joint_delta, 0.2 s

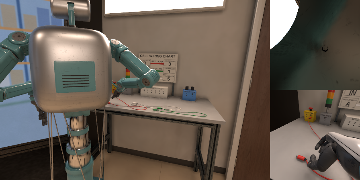R joints -49 34 6 137 -3 -40 90, 281 -303 900, 37 44 -82, 75 -66 -2, 12, tips 17 28 107, 17 66 108, 6 43 74. L joints -33 33 -20 140 17 -91 37, 94 195 843, -63 -8 -77, -78 6 63, 96, tips 15 12 123, 21 -106 124, 4 -106 125. Torso joints 393. Base. Camera -901 23 1228, 90 -40 -20, -40 -92 3

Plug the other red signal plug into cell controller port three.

R515479467471464527479501t499500500i500500499 B500500500
